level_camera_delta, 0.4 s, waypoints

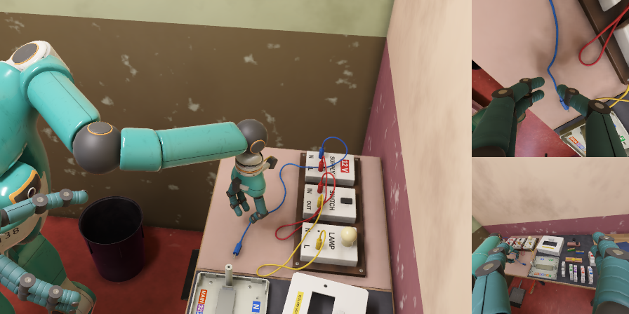R -209 545 422, 93 34 15, 9 17 -98, 126, tips 0 -75 146, 12 74 147, -12 74 147. L 25 943 825, -1 100 1, 65 1 -76, 18, tips 0 18 145, 12 -17 146, -12 -17 146. Base. Camera 998, 0 68 73, 100 0 0

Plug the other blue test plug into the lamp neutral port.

R500500500 L473485426500449499501t500500500i500500500m500499500 B500500500
